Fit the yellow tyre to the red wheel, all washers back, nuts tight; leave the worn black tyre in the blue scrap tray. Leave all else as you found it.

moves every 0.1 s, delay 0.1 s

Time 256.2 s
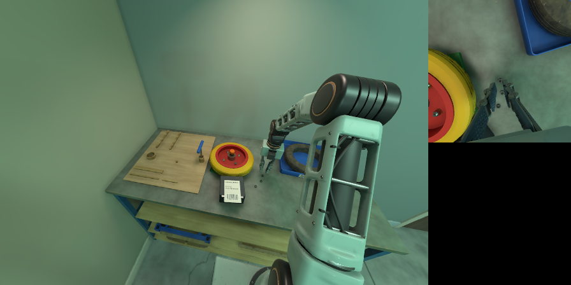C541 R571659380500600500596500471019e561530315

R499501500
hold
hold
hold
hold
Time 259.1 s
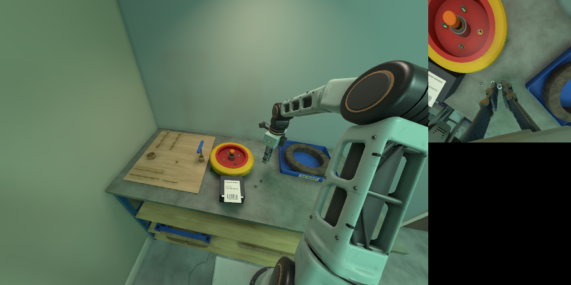C541 R568637381500600500564500577012e568524305

R472485518500448500500e506509509
R466492522500448500500e504514516
R462498525500448500500e500518522
R459500527500449500500e497521525
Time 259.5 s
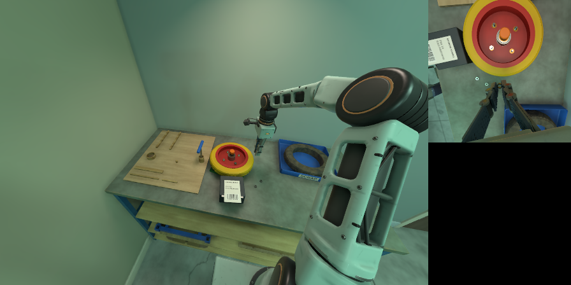C541 R556632390500600500491500600012e569527308

R459500526501449500500e494523526
R459500526501448500500e491524526
R459501527501449500500e487526527
R459501527501449500500e483528527
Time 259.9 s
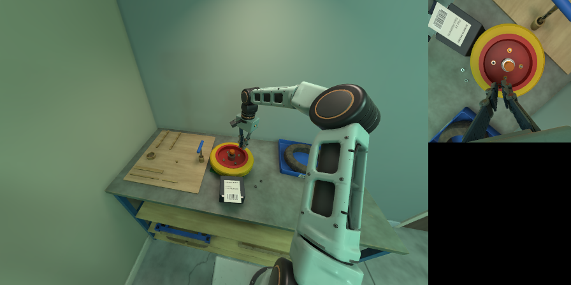C541 R538632401500600500424500565012e567538320

R461502526501448500500e480529526
R471510519501452499500e485525520
R481517512501458500500
R492514506501474500500
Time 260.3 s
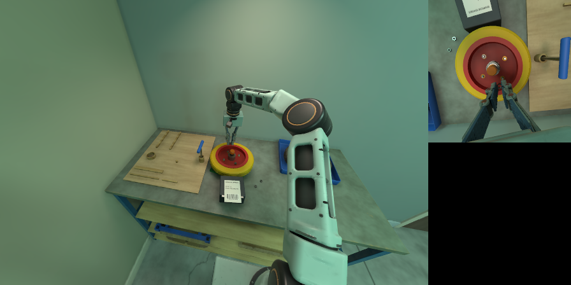C541 R524635411501600500400501498012e559550331

R498506502500489500500
hold
hold
hold
